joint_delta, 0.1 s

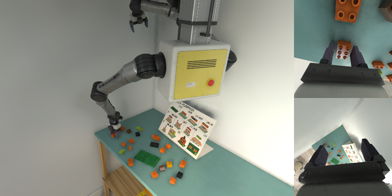R joints 125 -12 -94 55 93 -104 60, 548 118 806, 45 -27 -85, -2 -95 30, 94. L joints 49 40 -113 65 72 -35 -12, 418 359 19, 0 1 -100, -80 -60 0, 47. Torso joints 597. Base. Camera -818 513 947, 85 -29 -44, -31 -95 2

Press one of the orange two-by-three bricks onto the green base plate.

L500500500500499500501460 B500500500
